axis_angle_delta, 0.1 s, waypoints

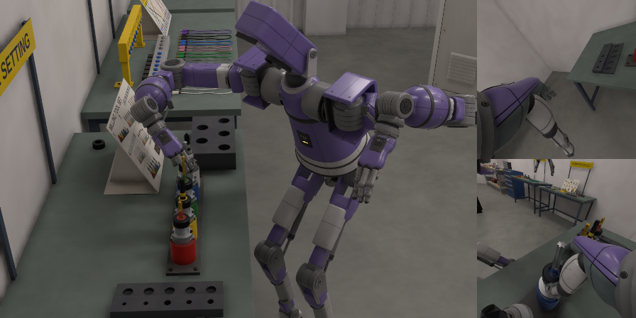R 398 -216 160, -37 12 -92, 35 94 -2, 43, tips 16 18 124, 24 76 125, 7 76 125, -10 43 55. L 334 429 322, 0 0 -100, -99 -17 0, 96, tips 15 12 123, 21 -106 124, 4 -106 125, -13 -107 122. Base. Camera 1569 1148 1217, -62 -60 -50, -69 73 -1

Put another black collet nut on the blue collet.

right position: 0.0 0.0 -0.1; rotation: 0.00 0.00 -1.00 7.5; gripper: 3.0; thumb: 0.0 -0.1 0.0; index: 0.0 0.1 0.0; middle: 0.0 0.1 0.0; ring: 0.0 -0.1 0.0
left position: 0.0 0.0 0.1
base: 0.0 0.0 0.1
